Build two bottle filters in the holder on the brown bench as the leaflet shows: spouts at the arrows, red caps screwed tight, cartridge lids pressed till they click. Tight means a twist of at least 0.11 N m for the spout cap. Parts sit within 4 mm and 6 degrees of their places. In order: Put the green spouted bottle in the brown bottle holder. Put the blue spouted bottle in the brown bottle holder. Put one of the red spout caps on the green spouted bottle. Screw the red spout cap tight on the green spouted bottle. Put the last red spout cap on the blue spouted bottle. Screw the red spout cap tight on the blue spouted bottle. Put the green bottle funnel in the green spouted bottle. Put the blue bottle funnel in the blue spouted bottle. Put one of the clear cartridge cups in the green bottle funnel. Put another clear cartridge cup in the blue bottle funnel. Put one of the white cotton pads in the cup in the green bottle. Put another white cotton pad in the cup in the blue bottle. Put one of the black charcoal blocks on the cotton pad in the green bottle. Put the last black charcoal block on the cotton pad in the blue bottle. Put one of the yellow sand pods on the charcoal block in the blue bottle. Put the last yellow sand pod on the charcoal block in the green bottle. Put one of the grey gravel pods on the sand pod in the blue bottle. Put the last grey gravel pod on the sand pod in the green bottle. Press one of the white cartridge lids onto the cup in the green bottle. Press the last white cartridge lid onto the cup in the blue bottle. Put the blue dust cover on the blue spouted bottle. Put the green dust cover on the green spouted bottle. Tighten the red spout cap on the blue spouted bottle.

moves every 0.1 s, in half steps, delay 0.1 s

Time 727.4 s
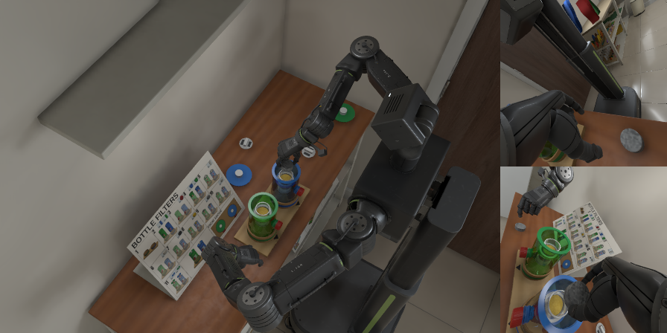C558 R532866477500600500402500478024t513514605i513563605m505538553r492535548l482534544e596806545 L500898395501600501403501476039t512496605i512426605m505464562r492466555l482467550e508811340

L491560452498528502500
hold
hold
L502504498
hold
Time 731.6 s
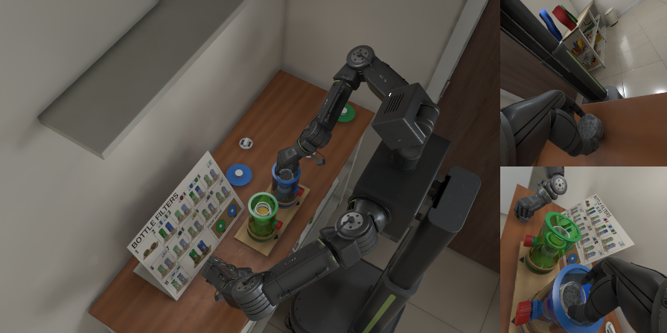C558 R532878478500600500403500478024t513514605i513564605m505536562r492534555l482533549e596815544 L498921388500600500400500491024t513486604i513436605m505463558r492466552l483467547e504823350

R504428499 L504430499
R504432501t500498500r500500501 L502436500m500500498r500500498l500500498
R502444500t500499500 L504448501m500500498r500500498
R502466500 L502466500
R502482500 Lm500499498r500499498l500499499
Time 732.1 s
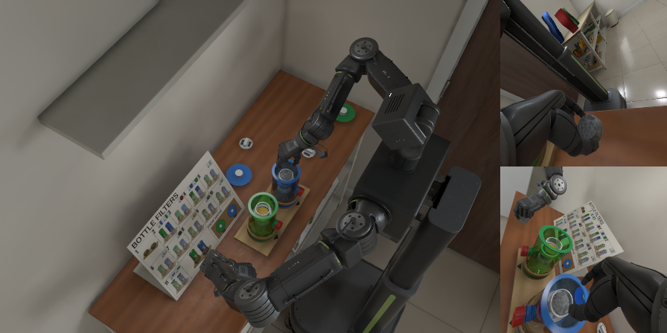C558 R532867477500600501403500478023t513515604i513564605m505536563r491534555l482533550e596807545 L498909388499600501400499491024t512486604i513436605m505463554r492466550l482467545e506817344

hold
hold
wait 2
Rt500497501i500504501m500500504 Lt501487498r499499499l500499499
Rt500490501i502512501m499502516
Rt500482500i504517500m499519535
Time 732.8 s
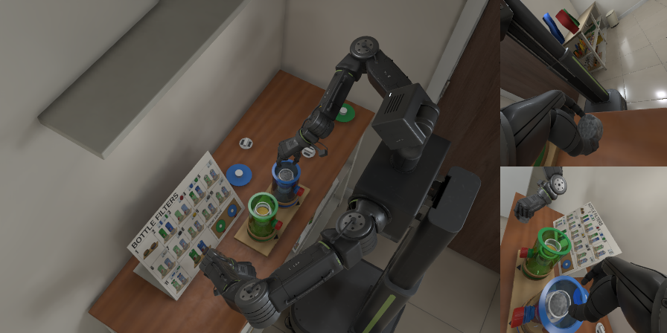C558 R532865477500600500403500478024t513514605i513565606m505536564r491534555l482533550e596806545 L498908388500600500400500491024t512486604i513436605m505462553r492465548l482466544e506816343

Rt500480498i505519498m500546537
Ri505512498m501545524
Rt500491498m501531507
Rm501515500
Rm500508500
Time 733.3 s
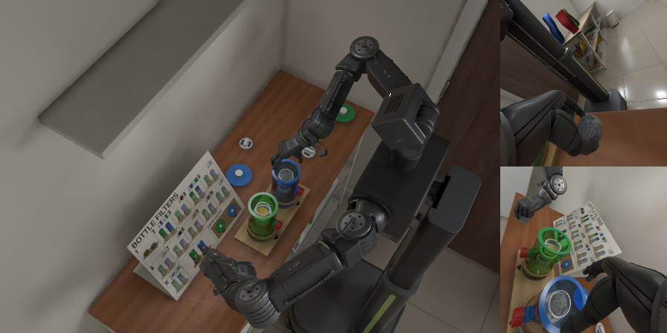C558 R532865477500600500403500478080t512492604i519587605m505581605r491534555l482533550e596806545 L498908388500600500400500491024t513486604i513436605m505462553r491465547l482465543e506816343

Rm500505500
R502498502t500505502i501498501m500498500 L504496501
R490498525500502500500t500512502i501490501m500491500 L506476515500496500500
R476498557500504500500t500516501i500486501m500488500 L511450534500490500500
R456510595500510500500i500488500m500488500e533488513 L516414561500482500500
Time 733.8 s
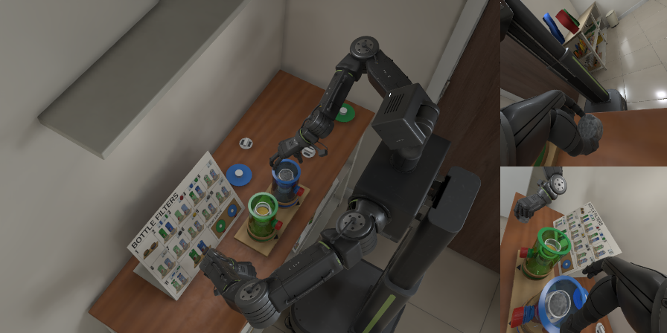C558 R532865478500600500402500478078t513494604i520584605m505585605r491534555l482533550e596806545 L498907388500600500400500490024t513486604i513436605m505462553r491465547l482465543e507816343

R444524625500516500500i500500499m500493500e535492513 L523388582500476500500e497462495
R436544642500524502500t500504500i500497500m500495500l501500499e529506510 L525372596500472500500
R435562646500530502500t500502500i500499500m500499500l501500500e516520504 L527366607500470498500
R438582643500534502500t500502500i500499500 L527366611500468498500
R438596637500538500500t500507500i500498500m500498500r500500499l500500499 L527366613500466498500
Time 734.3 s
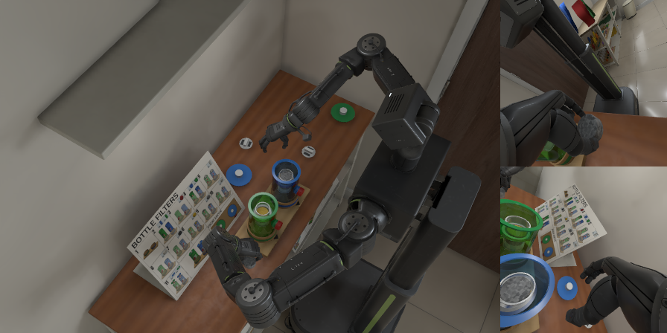C558 R521871500501600500401501489053t513508605i520573605m505573605r492534555l482533550e602806547 L501888403499600500403499476024t513486604i513436605m505462553r491465547l482465543e506809342

R440608629502540500500t501511499i500496500m500495499r500500498l500500498 L526374615500464498500
R436614622502542500500t500499500i500499500m500499500r500500501l500500501 L528384617500464498500
R433618616502540502500i500499500m500499500r500500501l500500501 L533418622500464498500
R430618611502536502500e432566454 L539454627500468498500e463486578
R434606598502530502500 L540492619500472498500e464494584
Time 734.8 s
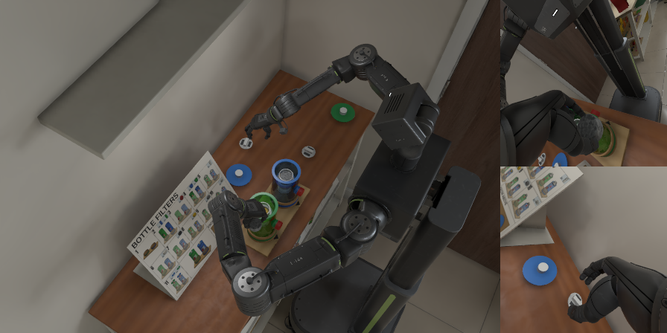C558 R508891524501600499401501514047t513511604i520571605m505571605r492534555l482533550e596816544 L505865425499600499411499454024t513486604i513436605m505462553r491465547l482465543e502804348

R442590581502524502500 L540518605502478498500
R460560555504518503500 L530524573
R478532529 L520516541
L512508518502496500500
R498502502502502502500
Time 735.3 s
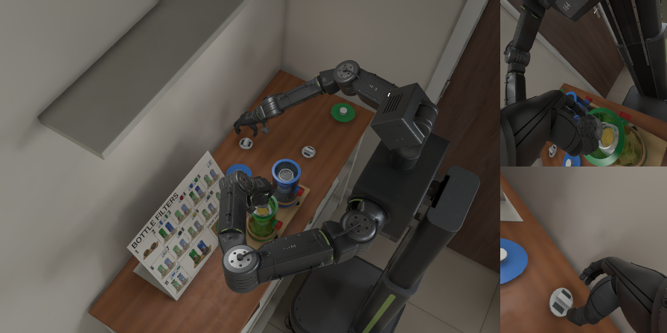C558 R498906539501600499404501528050t512508605i520570605m505570605r492534555l482533550e586825536 L511865443500600499418500443024t513486604i513436605m505462553r491465547l482465543e496804361

L504500501
hold
R502500498
Rt500502500i500498500m500498500 Lt501486498i501514498r500499500
R505508497t500507500i500493500m500493500 L502508498t502482496i502518496
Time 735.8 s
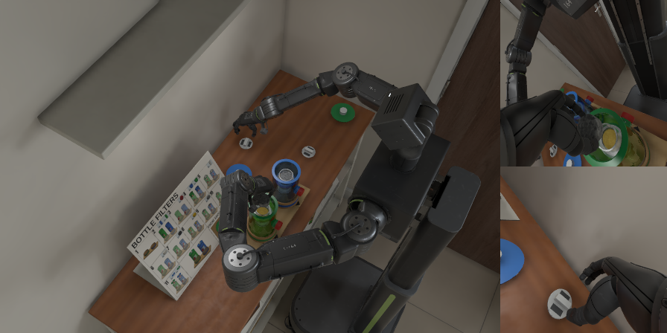C558 R497907540500600500405500530050t512508605i520570605m505570605r492534555l482533550e585826535 L512866444500600500419500442024t513486604i513436605m505462553r491465547l482465543e496804362

R503518496500502500500t500508500i500492500m500492500 L500520498
R503536496t500505500i500498500m500498500 L500536498t502481496i503519496
R503548496t500499500i500499500m500499500 L500548500t501481496
R502554498t500504500i500495500m500496500e478532469 L500552500
R502554498i500495500 L502554500
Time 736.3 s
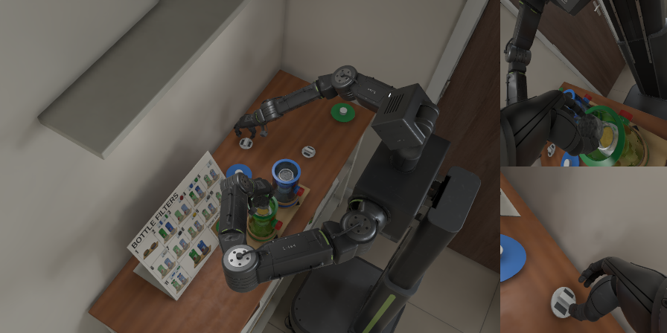C558 R497912540500600500405500531037t513515605i520565605m505565605r492534555l482533550e584829534 L512870444500600500419500442023t513485604i513437605m505462553r491464547l482465543e496806362

R502546500i500496500m500496500 L502544498
R504536499t500506499i500497499m500497499 L502536498
Rt500501500i500499500m500499500 L502522498502500502500
hold
hold
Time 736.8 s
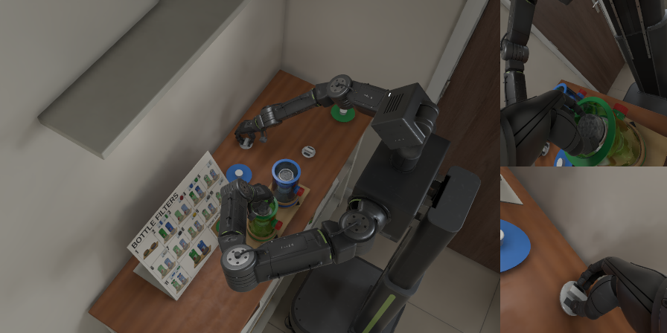C558 R497920540500600500405500531026t513521604i520558605m505559605r492534555l482533550e581834529 L511879444500600500419500442023t513485604i513437606m505462553r491464547l482465543e496810364

R502500498
hold
Rt500504500i500495500m500496500 Lt501488498i501512498
Rt500505500m500495500 Lt500498500i500502500
Rt500505500i500494500m500495500 Lt500501500i500499500
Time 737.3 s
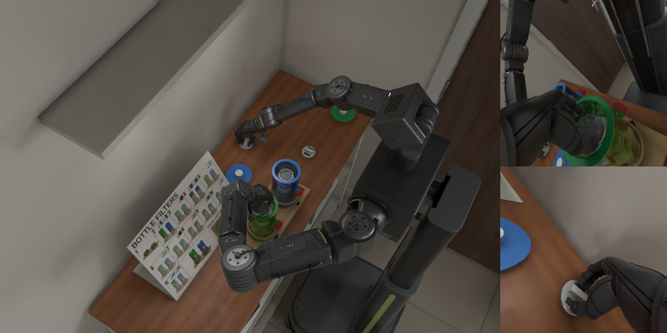C558 R497921540500600500405500531025t513520605i520558605m505558605r492534555l482533550e581834528 L511880444500600500419500442024t513485604i513436606m505462553r491464547l482465543e496810364

Rt500505500i500494500m500495500 Lt500501500i500499500
Rt500505500i500494500m500495500 Lt500502500i500498500
Rt500505500i500494500m500495500 Lt500502500i500498500
Rt500505500i500494500m500495500 Lt500503500
Rt500501500i500498500m500499500 Lt500502500
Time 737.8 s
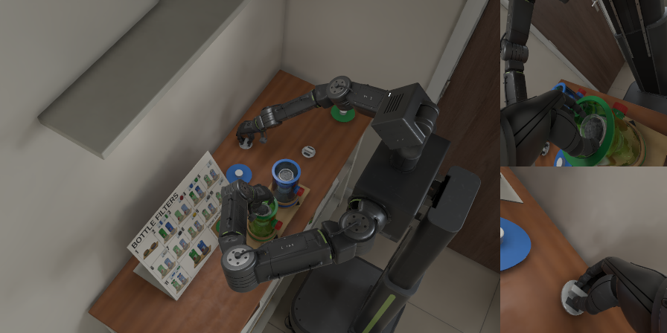C558 R497921540500600500405500531010t513527605i520549606m505550605r492534555l482533550e581834528 L511880444500600500419500442027t513488605i513433606m505462553r491464547l482465543e496810364

R504498499t501508497i499496498m500497498
Rt502515495i498493497m500495497r500500498l500500498
Rt502520492i498491496m499492496l501500498
Rr500500497
Ri498490496m499491496l501500498 L504492501t499497500i499503500m500501510r500502508l501502507
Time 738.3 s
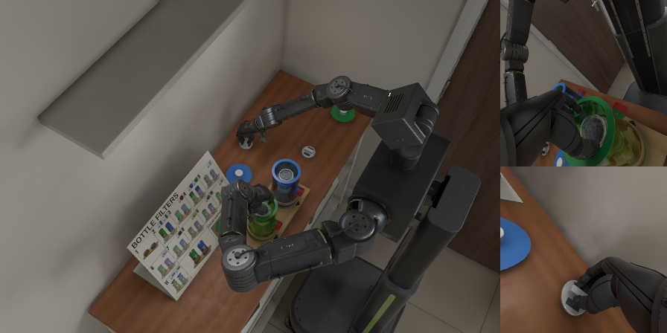C558 R497921540500600500405500531008t513529604i520548606m505549605r492534554l482533549e581834528 L511880444500600500419500442029t513489605i513433606m505462553r491464547l482465543e496810364

Rr500500498 L504474501t500495499i500504499m500501509
R504490499r500500498l500500498 L502452500t500488498i500511498m500500505r500501504l500501504
R504474499 L502434498t501482497i501517497m500500498r500500498l500500498e499468492
R504454499i497489496r500500498l500500498e509472521 L502430498t500502501i500498501m500500502r500500501l500500501
R504436499 L502436498m500500502r500500502e501474494
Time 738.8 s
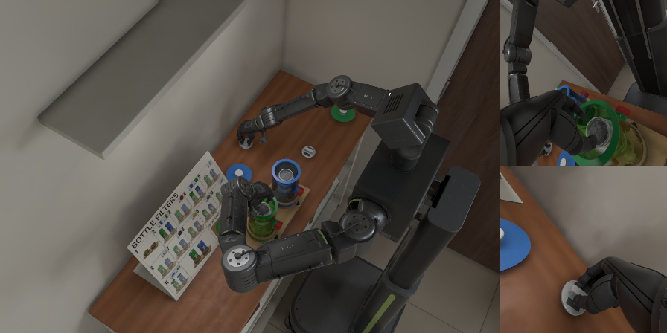C558 R497920540500600500405500531007t512529604i521548606m505549605r492533551l482533546e581834529 L511874444500600500419500442012t513478603i513444604m505463560r491466553l482467548e496808363

R502430498r500500498l500501498 L504450499i499490501r500501502l500500501e501482496
R503438496 Lm500500501r500500501l500500501
R503452496
Rm500492496r500501499l500501499
L502498500
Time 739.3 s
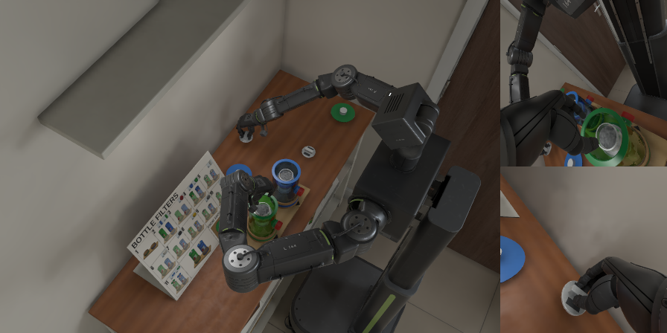C558 R497909539500600500405500531007t512529604i519548606m504549605r492533549l482534544e584827534 L512865444499600500418500442023t513485605i512436605m505464562r491466555l482467550e496804361

R504494499
hold
Rr500501499
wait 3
R502498498
hold
hold
R506478473500496500500 L489490478500512500500
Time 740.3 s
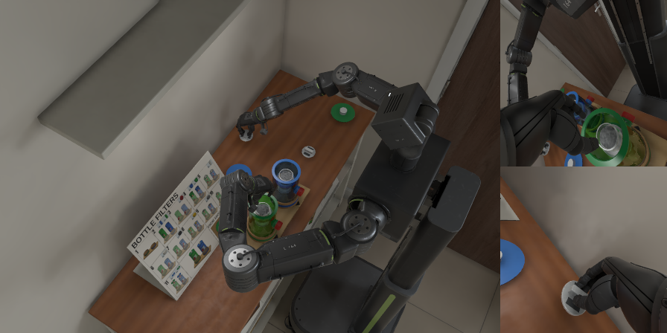C558 R497907539500600500405500531007t512529604i519548606m505549605r492535547l482535543e585826535 L512865444500600500419500442023t513485605i512436605m505464562r491466555l482467550e496804361

R510456443500492500500 L472482456500522500500
R515430407500488500500 L448474424500534500500
R519414381500486500500 L433472404500536500500
R519404363500482500500e504456515 L426484397e519494452
R520402355500482500500e497454510 L423498398498512498500
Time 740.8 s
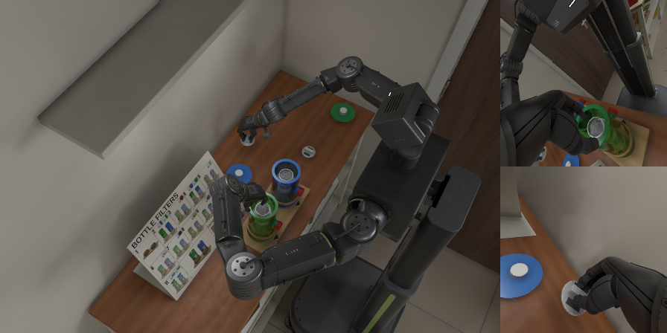C558 R499898526500600500403500525007t512529604i519548606m505549605r492535547l482535543e588822538 L504862434500600501410500456023t513485605i512436605m505464562r491466555l482467550e498803356

R521402351500480500500e486456502 L429510399498492500500
R523406350498480500500e475456494 L435514398498476500500
R521406349498480500500e467462487 L449508400498468500500
R523406350500480498500e455460478 L464500410498468500500
R521406347500480498500e448460470 L481494437
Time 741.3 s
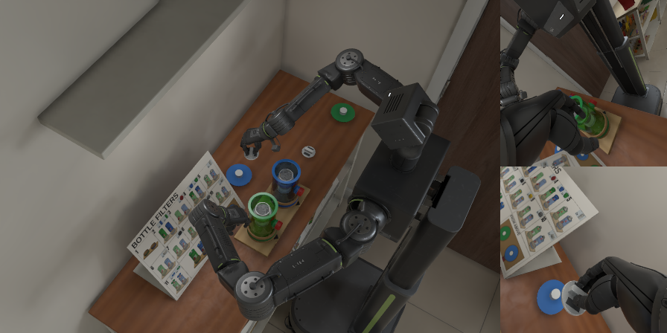C558 R502880498499600500401499513007t512529604i519548606m505549605r492535547l482535543e585814539 L491863414501600501414501449023t513485605i512436605m505464562r491466555l482467550e505803344

R521410347500480498500e439458461 L491494466498488502500
R522418344498480500500 L498496488
R524432342498480498500
R529456336498482500500
R531482337500482500500e423500419
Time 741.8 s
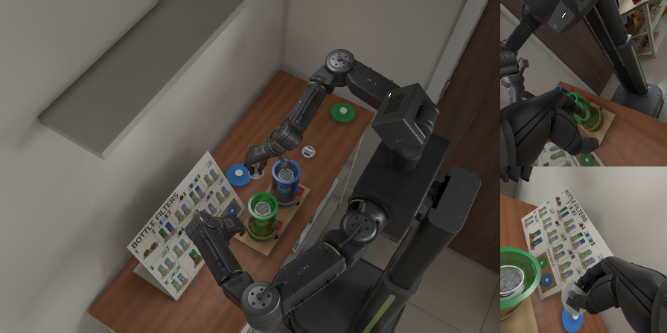C558 R506865471500600500400500501007t512529604i519548606m505549605r492535547l482535543e574807531 L489863408500600500418500442023t513485605i512436605m505464562r491466555l482467550e509803338

R530508355500484500500e431512418
R526522383500488500500
R521522424
hold
hold
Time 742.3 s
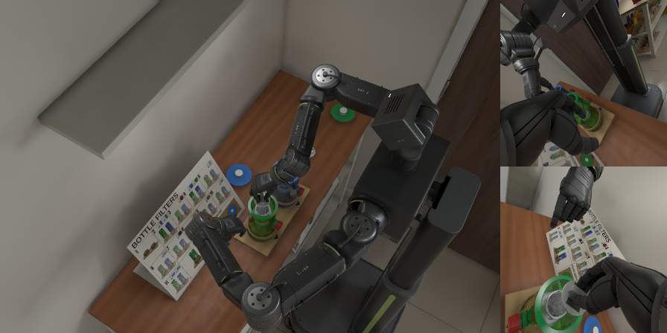C558 R511865444500600501400500491007t512529604i519548606m505549605r492535547l482535543e562809517 L489863408500600500418500442023t513485605i512436605m505464562r491466555l482467550e509803338

hold
R504500501500498500500t501517494r499501500
hold
hold
hold
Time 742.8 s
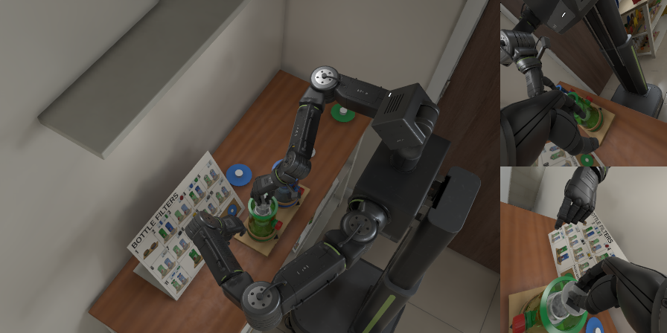C558 R511866443500600500400500491007t512529604i519548606m505549605r491536547l482535543e561809516 L489863408500600500418500442023t513485605i512436605m505464562r491466555l482467550e509803338

hold
hold
L504498503
hold
R504498503
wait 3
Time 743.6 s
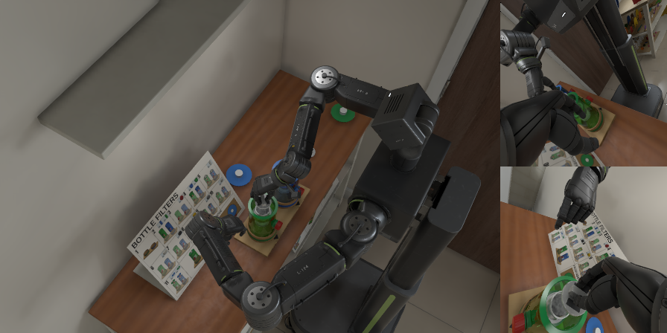C558 R511866444500600500400500490007t512529604i519547606m505549605r491536547l482535543e561809516 L489863408500600500418500442023t513485605i512436605m505464562r491466555l482467550e509803338

hold
R504500503495500503500t503518494m500492497
R505502505493500505500
R507510509489500507500
R509520509489500507500
R507534507
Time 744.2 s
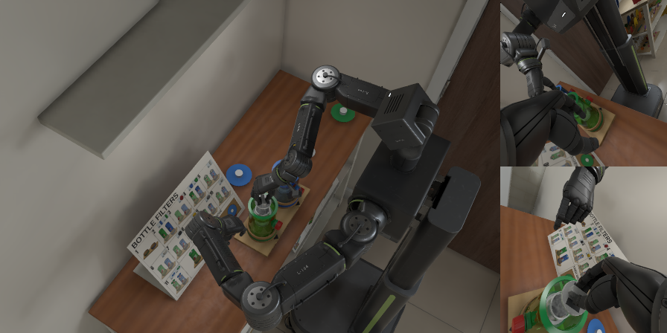C558 R512867444498600497400498491007t512529605i519548606m505549605r491536547l482535543e563810518 L489863408500600500418500442023t513485605i512436605m505464562r491466555l482467550e509803338

R504544501
R502550498
R501548496
R502540498e499522492
R502530500
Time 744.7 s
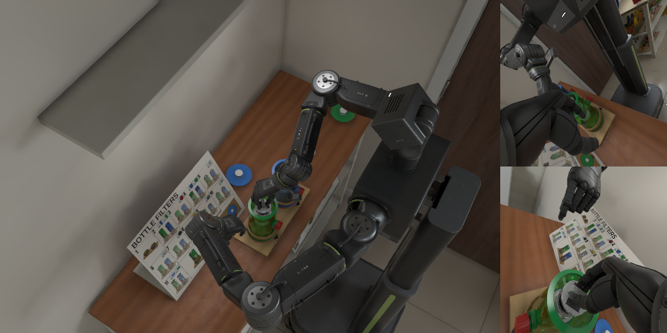C558 R512875444497600494401496491007t512529605i519548606m505549605r491536547l482535543e565817519 L489863408500600500418500442023t513485605i512436605m505464562r491466555l482467550e509803338

R504520501
R504514501
R504510501
R502506500
hold
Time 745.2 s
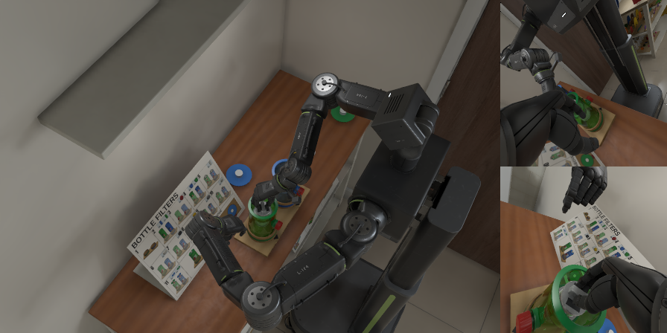C558 R512879444496600494401496491007t512529605i519548606m505549605r491536547l482535543e565819518 L489863408500600500418500442023t513485605i512436605m505464562r491466555l482467550e509803338

hold
hold
R504504501
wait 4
R502492500
R502478500
R502470500
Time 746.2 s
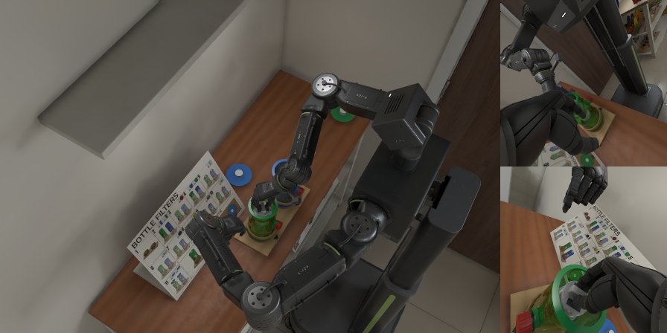C558 R512879444496600494401496491007t512529605i519548606m505549605r491536547l482535543e565820518 L489863408500600500418500442023t513485605i512436605m505464562r491466555l482467550e509803338

R504466501
hold
R504486501
R502492500
hold
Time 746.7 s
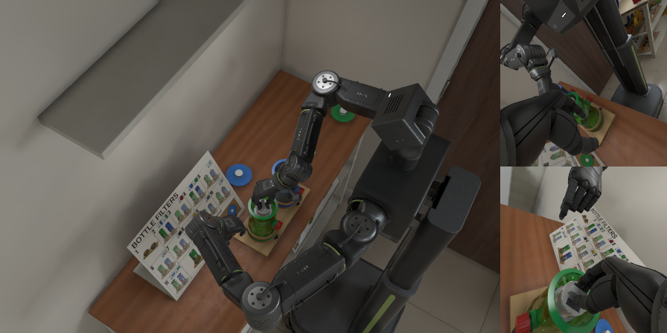C558 R512875444496600494401496491007t512529605i519548606m505549605r491536547l482535543e564817519 L489863408500600500418500442023t513485605i512436605m505464562r491466555l482467550e509803338

hold
hold
R504508501
R506516501
R506524499
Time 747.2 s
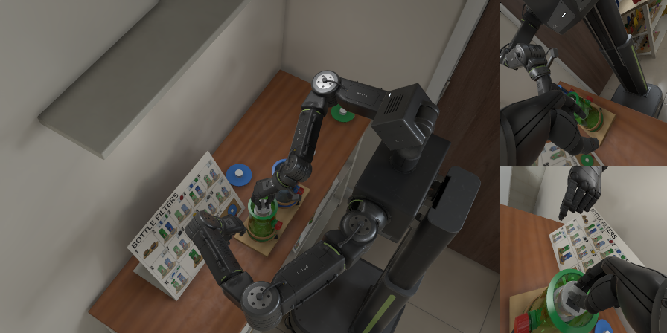C558 R512875444497600494401496491007t512529605i519548606m505549605r491536547l482535543e564817519 L489863408500600500418500442023t513485605i512436605m505464562r491466555l482467550e509803338

R504524499t502514495i499492497m499494497e499510494
Rt501505499i500497499m500498499
Rt500499500i500501500m500501500
R504502501t500499500i499501500
Rt500499500i499502500m500502500
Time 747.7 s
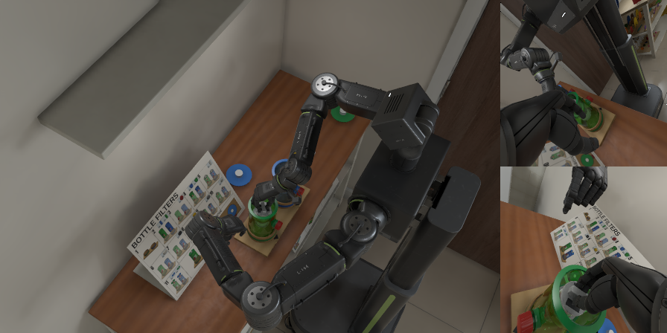C558 R512879444497600494401496491009t512527605i520548606m505550606r491536547l482535543e564819518 L489863408500600500418500442023t513485605i512436605m505464562r491466555l482467550e509803338

Rt500498500i500502500m500502500
Rt500495500i500507500m500505500r500499501l500500501
Rt500496500r500499504l500499503
Rr500499503l500499502
Rt501500499i500501499r500499506l501499504
Rl500500503
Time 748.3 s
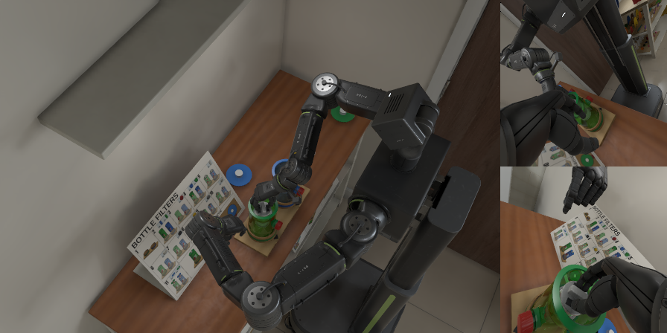C558 R512879444497600494401496491021t512522605i519556606m505555606r491535550l481534545e565819518 L489863408500600500418500442023t513485605i512436605m505464562r491466555l482467550e509803338

hold
Ri501500500r500500502l500500501
Rl501500501
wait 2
Rl500499501 Lt500501500i500499501
Lt500506501i502493502m499499510
Lt500515501i503485501m499490527
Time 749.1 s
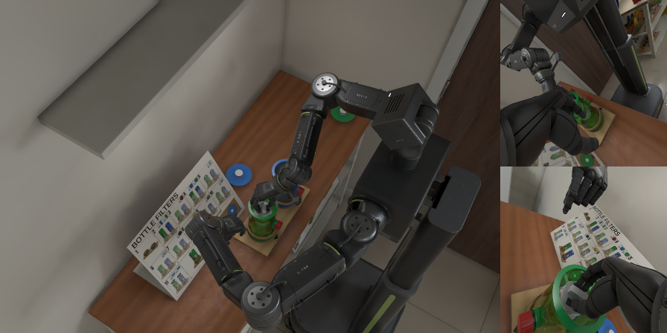C558 R512879444497600494401496491020t513523604i520556605m505556606r491534555l482533549e564819518 L489863408500600500418500442024t513486605i512435606m505464563r491466555l482467550e509803338

Lt500518500i504480499m499467540
Lt500518498i505484498m500450532
Lt500512498i505490498m501457515
Lm501479501
Lt500503499m501492499
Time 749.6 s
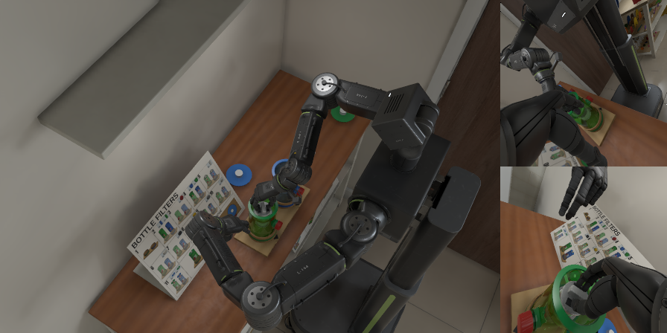C558 R512879444497600494401496491020t513523604i520556605m505556606r491534555l482533550e564819518 L489863408500600500418500442081t513509604i519412605m505415606r491466555l482467550e509803338

hold
Lm500497500
R502494500
R502478500
R502458500500498500500t500496500i500504500m500505499
R504434503500492500500t500490500i500510500m500510499
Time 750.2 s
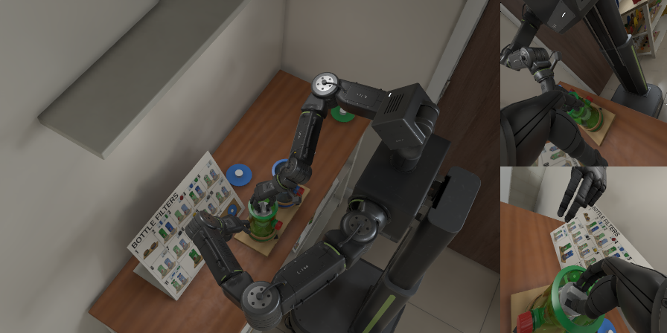C558 R512878444496600494401496491020t513523604i520556605m505556606r491534555l482533550e564819518 L489863408500600500418500442081t513511603i520412605m505410605r491466555l482467550e509803338

R509414511502484500500t500486500i500514500m500514499
R515400534502470500500m500511500e526422546
R526400562502458500500e553410572 L505498511500496500500t500491502i500504501m500504500
R541412597502448500500 L504498541500486500500t500486502i500510501m500509500
R553432627504446501500 L505498577500474500500t500484501i500511500m500512500
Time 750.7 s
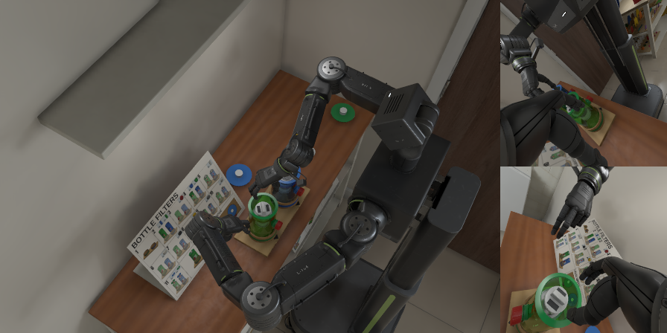C558 R513863448497600495402496478049t513509604i520570605m505570605r491534555l482533550e567808524 L489863408500600500418500442081t513509604i520413605m505411605r491466555l482467550e509803338

R564458646504450501500 L505498620500460500500t500489500m500512500
R571482653502454500500 L506504648500450500500t500493499i500507499m500512500e453496576
R576508650502460498500 L507510665502444500500i500504500m500505500e451496590
R577526644502464498500 L508518671502440500500t500498500i500505500m500504500e451496602
R578544636502468498500 L510528671502440502500t500495500i500502500l500500499e454498613
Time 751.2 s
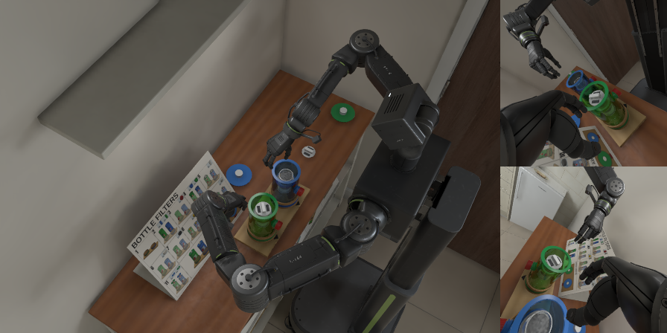C558 R526856477498600497416497446050t513508604i520570605m505571605r491534555l482533550e593797544 L489864433501600499438499422051t513491604i520428605m505428605r491466555l482467550e502803349

R579558630502470500500 L513536669502440502500t500500501i500501500m500501500l501500500
R580572624502472500500 L513546667504442503500t500501500i500501500m500501500
R582586621502472498500 L513554665504442503500t500502500
R583598617502474498500 L514568661504444503500e483502651
R581608612502474498500e579544501 L515580656504446503500
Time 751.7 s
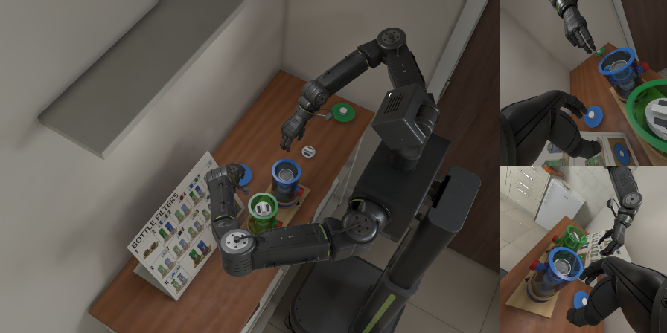C558 R540868501499600498428498430050t513508604i520570605m505571605r491534555l482533550e618802551 L490872465501600498473499404048t513491605i520430605m505430605r491466555l483467550e494804372

R578618606502474500500e561544496 L512594645504448503500
R575626599504476501500e541542496 L507604634504450503500e524536659
R570636591504478501500e523548493 L505618622504452503500
R563636582504480501500e505552493 L501624609504454503500
R551622566504482501500 L498614589504462503500e552596606
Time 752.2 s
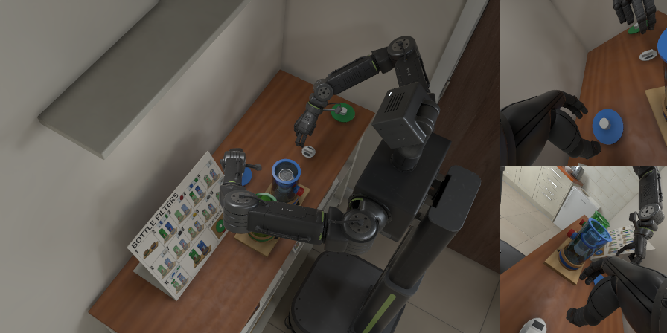C558 R554892521500600498440498420050t513508604i520570605m505571605r491534555l482533550e630811550 L491891492501600499506499400048t513491605i520430605m505430605r491466555l483467550e495807402

R537600550504484501500 L497594564504470503500e548594573
R524564528 L497562536e535570541
L498534514502488502500e520542517
hold
hold
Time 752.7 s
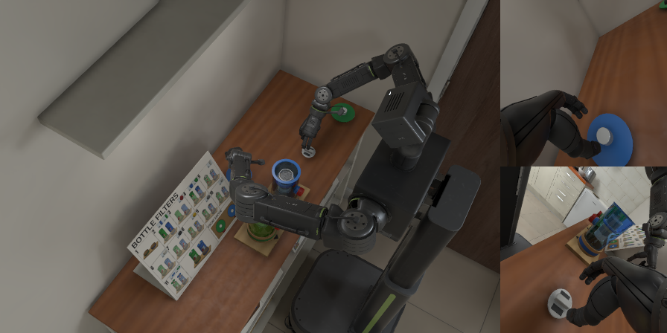C558 R560907530499600499447499415050t513508604i520570605m505571605r491534555l482533550e629819549 L491906502501600500522500402048t513491605i520430605m505430605r491466555l483467550e502822416

R500498498
hold
hold
hold
R499498496 L501498494
R497498494
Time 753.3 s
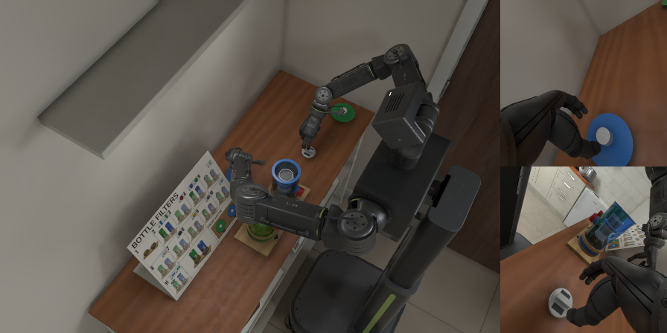C558 R560908530499600500447499415050t513508604i520570605m505571605r491534555l482533550e629819549 L491907503500600500523500403048t513491605i520430605m505430605r491466555l483467550e503823417

L499498494
hold
L501498496
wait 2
R503508496500502498500t500507500i500494500m500495500 L503510496
R503522496t500511500i500489500m500489500 L505522495t500497500i500503500m500503500
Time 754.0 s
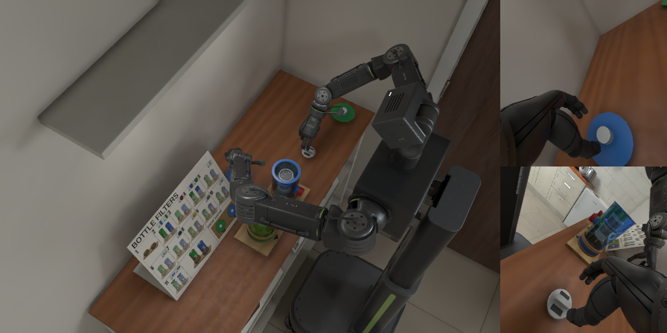C558 R559908529499600500447499415050t513508604i520570605m505571605r491534555l482533550e629819549 L490907502500600500523500403048t513491605i520430605m505430605r491466555l483467550e503823416

R503538496t500505500i500498500m500499500 L505540495i500502500m500502500
R502548498t501509499i499496499m500497499r500500498l501500499 L505550497t500491499i500504500m500504499r500500499l500500499
R502554498t500502500i500496500m500497500r501500500l501500500 L503556496t500498500i500501500m500501500r500501500l499500500e529554510
R502552498t500503500i500496500 L501554496t500492499i500505499m500505499r500500499l500500499
R501544496i500497501m500496501r500500501l500500501 L501544496t500503500i500500499m500500501r500500501l500500501
